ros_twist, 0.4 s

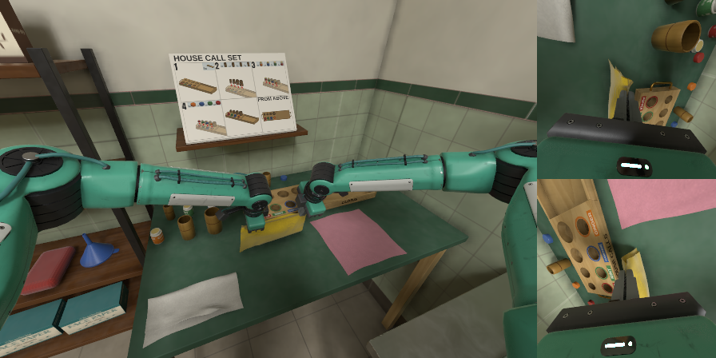R 650 -286 937, 41 5 -91, -91 -2 -41, 2. L 636 -96 936, 39 4 -92, 92 2 39, 2. Base. Head -15 32. Camera 143 -25 1427, 82 -22 -53, -26 -97 0

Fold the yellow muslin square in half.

right_twist: {linear: {x: -0.058, y: -0.006, z: -0.044}, angular: {x: 0.00, y: -0.11, z: -0.01}}
right_gripper: {position: 0.000}
left_twist: {linear: {x: -0.058, y: -0.004, z: -0.043}, angular: {x: 0.00, y: -0.09, z: 0.02}}
left_gripper: {position: 0.000}
cmd_vel: {linear: {x: 0.000, y: 0.000}, angular: {z: 0.000}}
head: {pan: 0.00, tilt: 0.00}
